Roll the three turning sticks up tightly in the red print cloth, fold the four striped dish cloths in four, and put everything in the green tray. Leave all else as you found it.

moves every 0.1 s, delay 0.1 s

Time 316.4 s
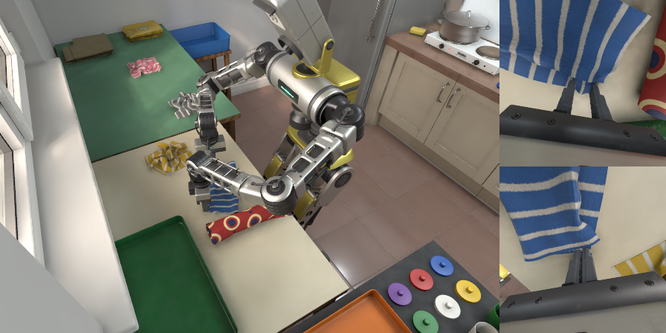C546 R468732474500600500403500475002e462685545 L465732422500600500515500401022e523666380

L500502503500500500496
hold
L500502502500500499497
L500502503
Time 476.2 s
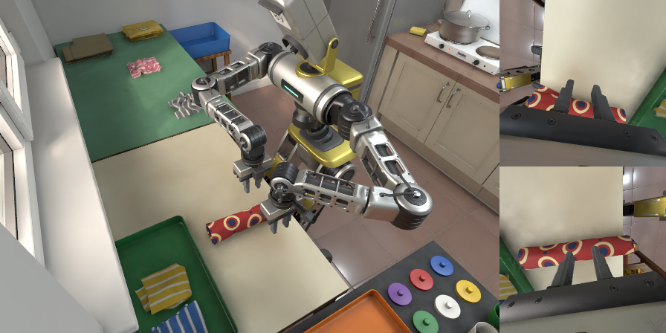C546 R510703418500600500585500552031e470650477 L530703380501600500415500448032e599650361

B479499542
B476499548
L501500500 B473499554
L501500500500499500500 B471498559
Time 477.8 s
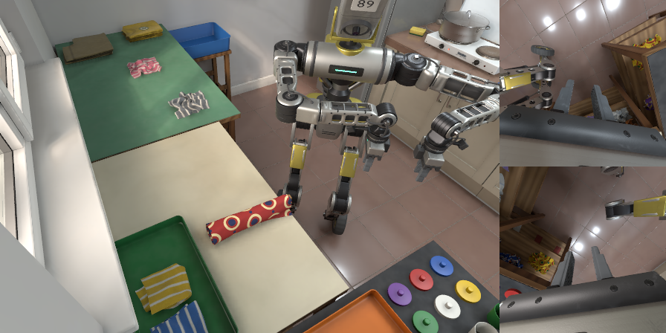C546 R613703449500600500517500598031e542650459 L655703439501600500483500401032e715650478

B459497584
B460497582
L500500500 B460497579
B462497576
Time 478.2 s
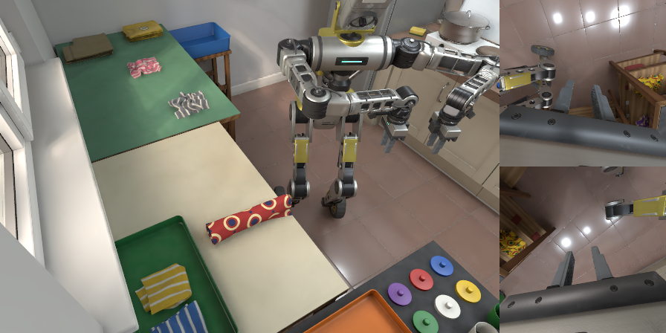C546 R635703473500600500493500600031e563650465 L678703473501600500508500400032e727650526

B464497573
B466498570
R500500499 B468498565
B470498560
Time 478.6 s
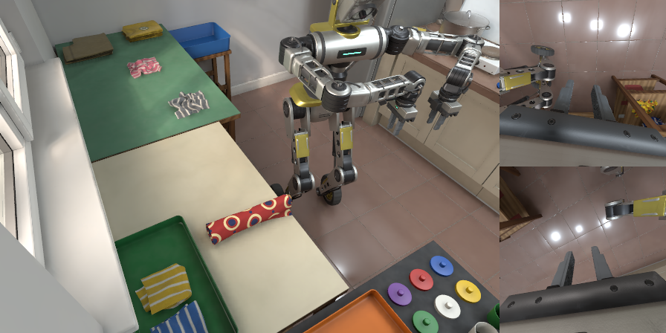C546 R648703497500600500472500596031e580650474 L690703506500600500528500404032e727650568

B472499555
R499500499 B475499550
L500500499 B478499544
B482499538
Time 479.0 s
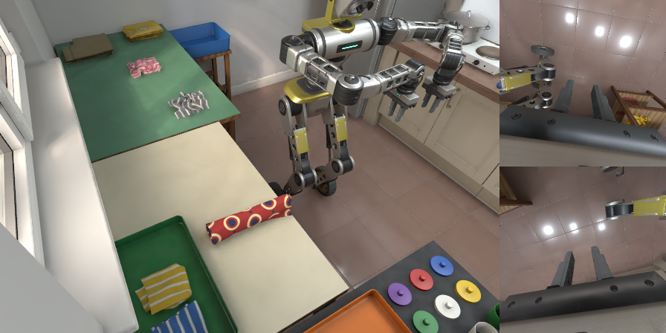C546 R654703516500600500458500591031e590650483 L694703531500600500543500410032e721650598

B485500531
B488500525
B491500518
R499500499 L499500499500501500500 B494500511
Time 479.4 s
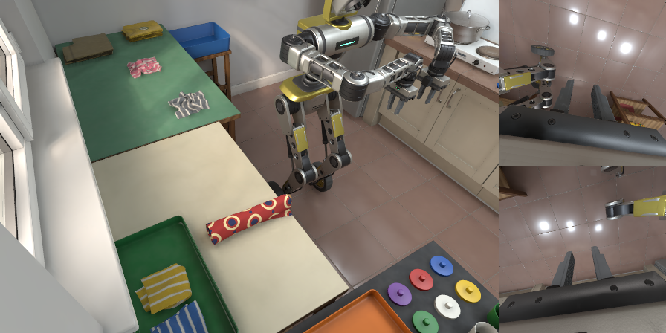C546 R656703526500600500451500587031e595650488 L695702544500600500550500413032e717650613

hold
B496500501
B491500500
B483500500
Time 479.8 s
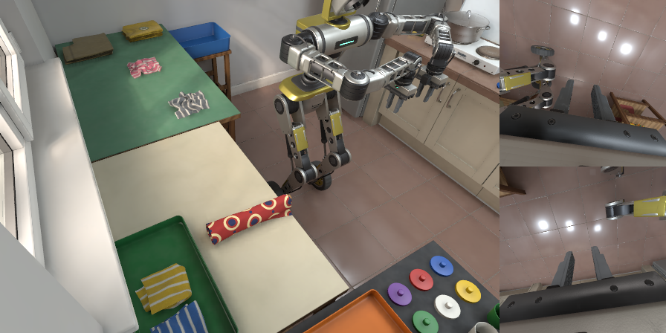C546 R656703528500600500450500587031e594650490 L694703547500600501550500413032e715650615

B475500500
B468500500
B462500500
B456500500
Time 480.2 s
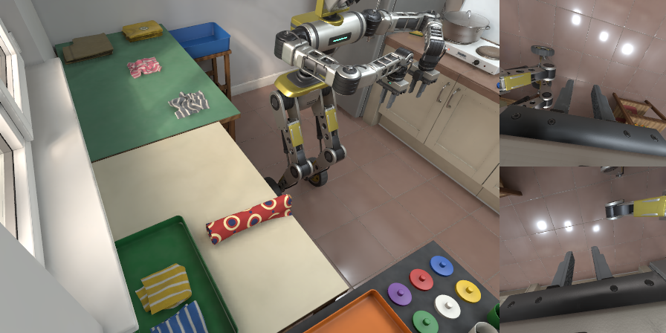C546 R649703539500600500450500587031e588650501 L688703558500600501550500413032e709650626

B450500500
B445500500
B441500500
B437500500
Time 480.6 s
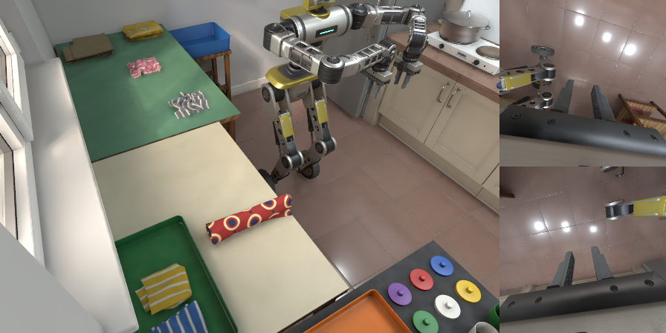C546 R638703559500600500450500587031e576650521 L676703578500600501550500413032e698650646

B434500500
B431500500
B429500501
B427500501
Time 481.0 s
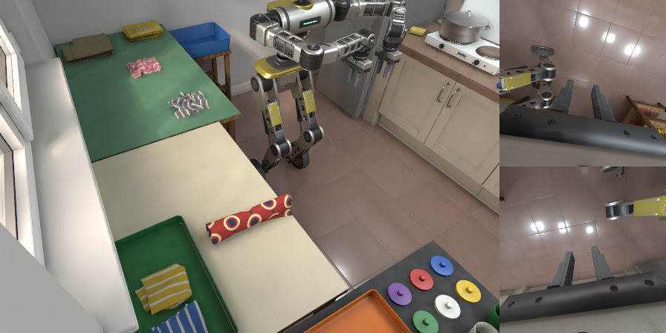C546 R623703584500600500450500587031e562650546 L662703603500600501550500413032e683650672

B426500500
B426500500
B427500500
B429500500
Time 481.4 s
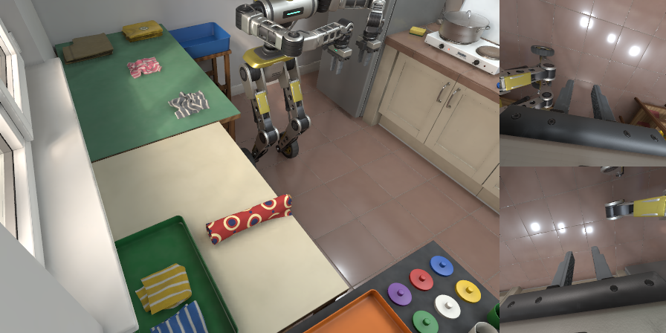C546 R607703612500600500450500587031e546650574 L646703631500600500550500413032e667650700

B432500500
B434500500
B438500500
B442500500
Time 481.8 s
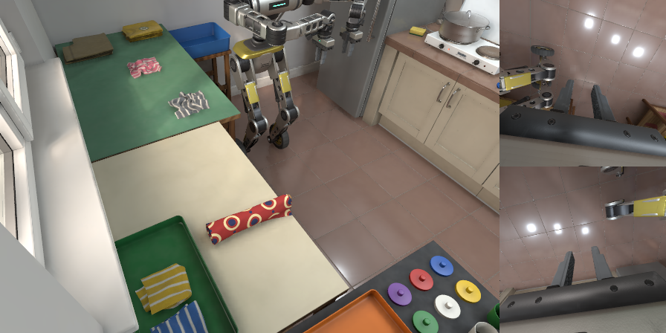C546 R593703637500600500450500587031e532650598 L632702656500600500550500413032e653650724

B446500500
B451500500
B457500500
B464500500
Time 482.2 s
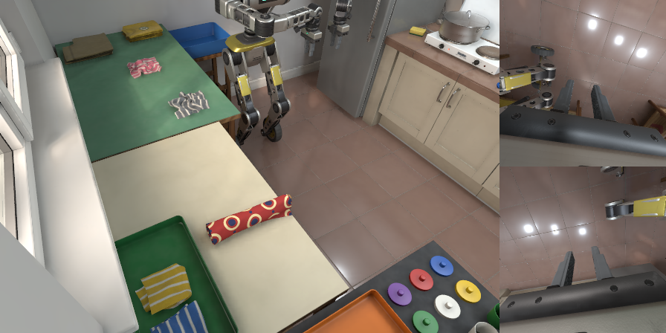C546 R582703655500600500450500587031e521650617 L621702674501600500550500413032e642650743

B471500500
B477500500
B484500500
B491500500
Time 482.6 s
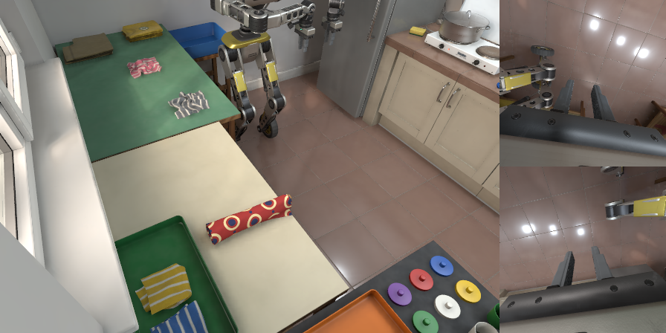C546 R577703664500600500450500587031e516650626 L616702683501600500550500413032e637650752

B498500499
B502500495
B503500489
B504500481
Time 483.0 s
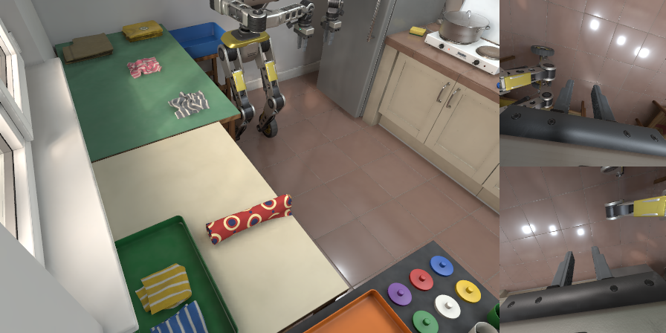C546 R576703663500600500452500588031e514650626 L615703682500600500548500412032e637650750

B506500474
L500500499 B508499467
B510499461
B511500455
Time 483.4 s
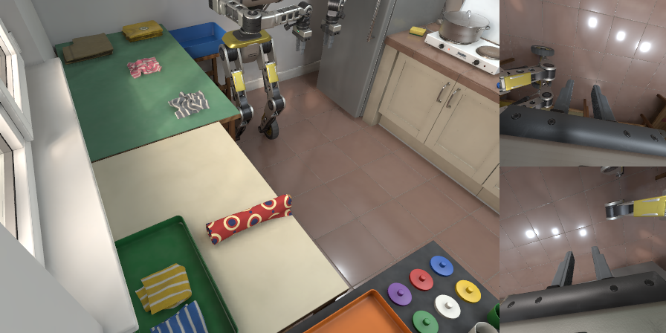C546 R572703654500600500460500592031e507650623 L612703669500600500540500408032e641650735

B512500450
B514499445
R499500499 L499500499 B515499439
B516499434
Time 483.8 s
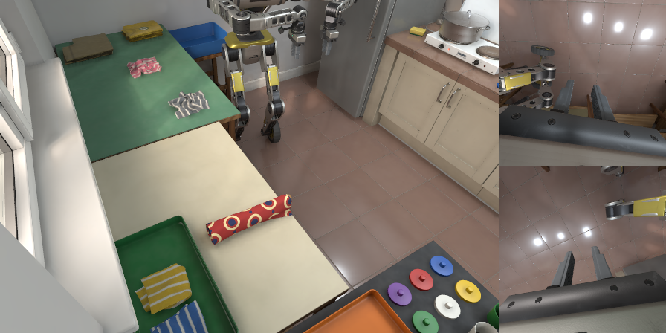C546 R563703639500600500475500597031e493650619 L605703647501600500525500403032e644650708

B517499430
B519499427
B520499423
B520498420
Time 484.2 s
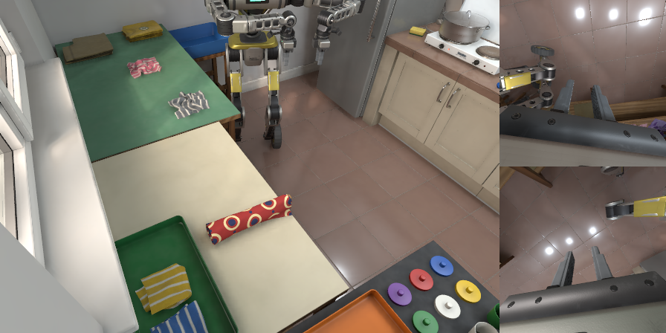C546 R547703623500600500497500600031e475650618 L590703621501600500503500400032e641650671

B520498418
B521498416
B521499415
R500500500500501500500 B521499414
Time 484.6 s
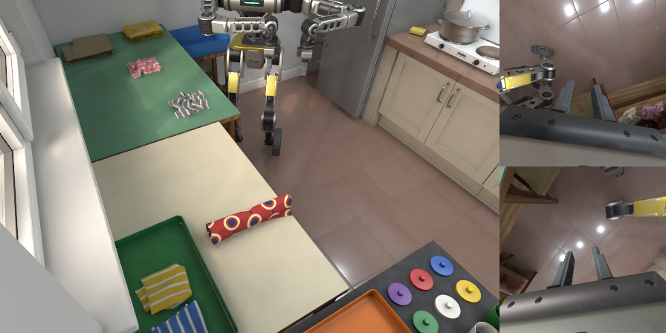C546 R524703608500600500522500598031e453650621 L566703596501600500478500402032e628650632

B521498414
B522498415
B522498416
B521499417
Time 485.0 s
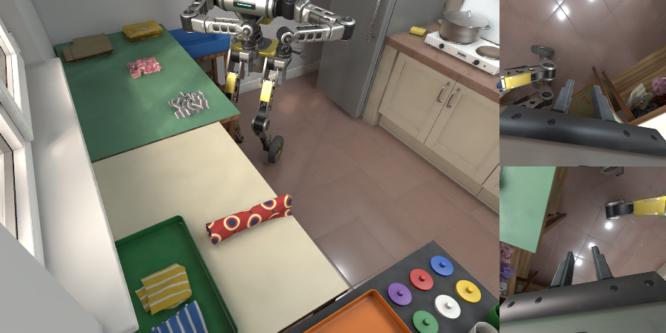C546 R499703599500600500547500588031e433650630 L536703577501600500454500411032e605650596

B520499418
B519498421
B519498425
B518499428
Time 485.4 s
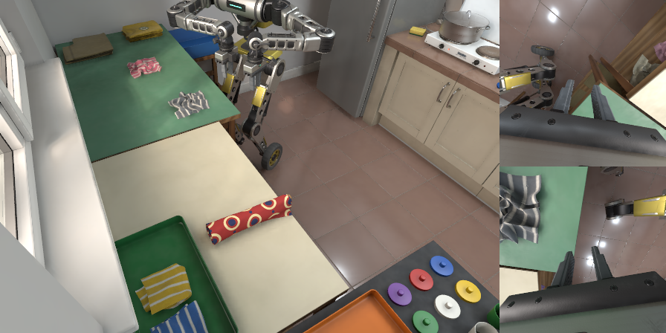C546 R474703598500600500566500575031e417650643 L504703567501600500435500424032e576650570

B517499432
B516499437
B514499442
B513500447
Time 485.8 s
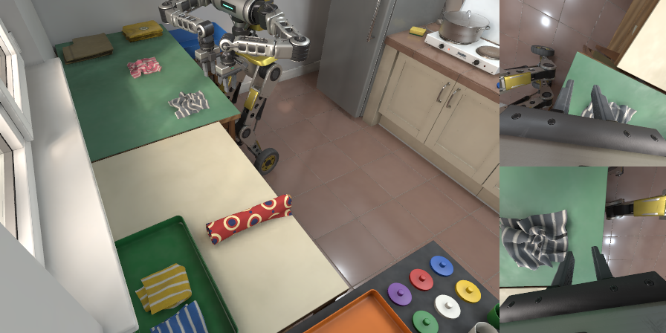C546 R453703600500600500579500561031e407650656 L478703565501600500421500438032e549650554

B512500452
B511500458
B509499464
R501500500 L501500500 B507499471
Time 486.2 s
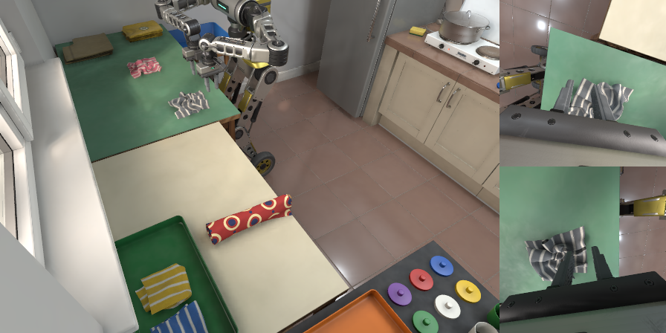C546 R440703604500600500586500550031e401650665 L460703566501600500414500449032e529650546

B505500477
B504500484
R501500499500499500500 L501500499 B502500491
hold
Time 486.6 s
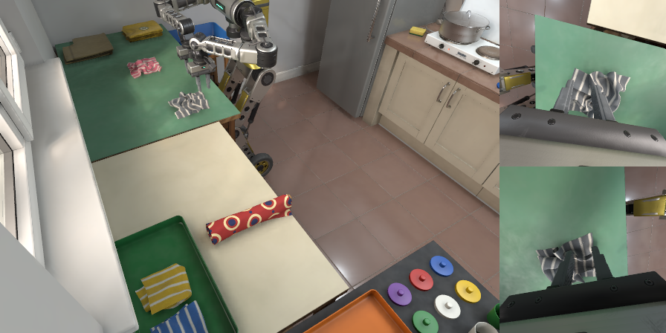C546 R435703606500600500589500546031e399650669 L453703567501600500411500454032e521650543

hold
R500500500
hold
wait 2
R501509498500498500500 L500510505500502500497
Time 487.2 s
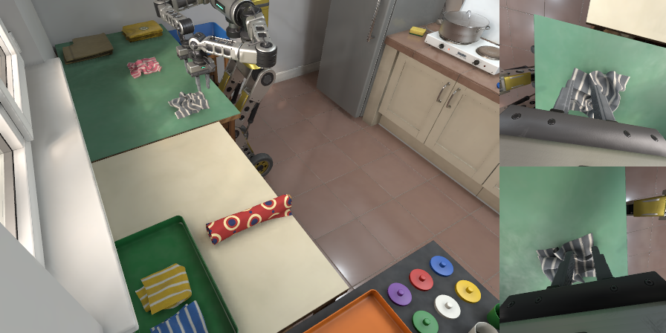C546 R436703606500600500589500547031e400650669 L453703567501600500411500454032e521650543

R503520495500496500500 L500521510500503500495
R504531492500495500500 L501532514500504500500
R505536491500495500500 L501537514501504501500
R504535493500496501500 L500537511501504501500
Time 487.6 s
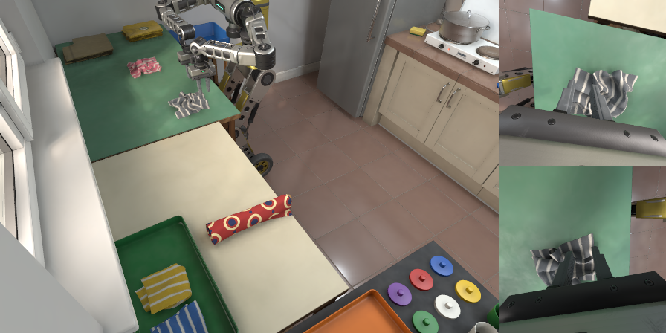C546 R437713604500600500586500551031e402657667 L453713571501600500409500458027e519654544

R503530495500496501500 L500532506500503501500
R502524497500497500500 L500525502500503500500
R501518498500497500500 L500519500500503500500
R501510499499498500500 L500511500
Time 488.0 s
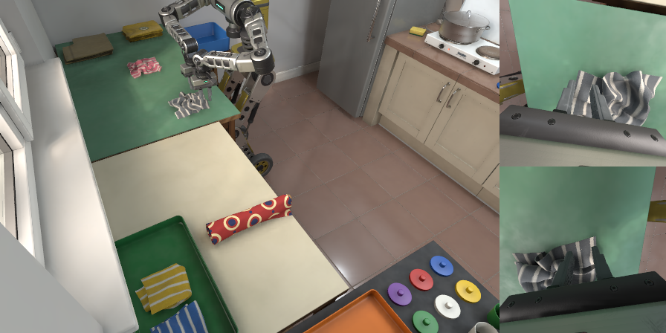C546 R438725602500600501583500556031e405662665 L453725574500600500407500462027e518658544

R500503500
hold
hold
R500504500 L498503500
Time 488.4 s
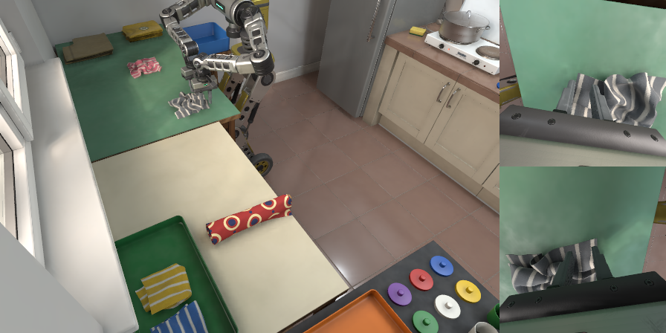C546 R438727602500600500582500557031e405663666 L453727574500600500407500463027e518658544

R500508500 L497507500
R500510500 L496509500
R500508500 L496507499
R500507500 L496506498
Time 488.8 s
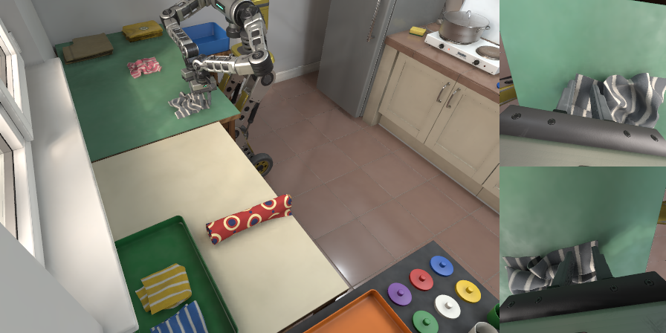C546 R438730602500600500582500557031e406664666 L452730574500600500407500463027e516659544

R500506500 L496506498
R500504500 L497504499
R500502500 L499502500
R499502499500500500497 L499502499
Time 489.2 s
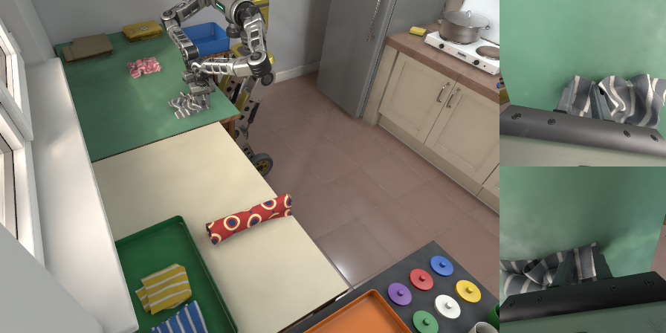C546 R438732602500600500582500557031e406665666 L451732573500600500407500463027e515660544

R498502499500500500504 L499502499500500500496
R498502499 L498502499
R498502498500500500497 L499502499500500500497
R497502498 L498502499
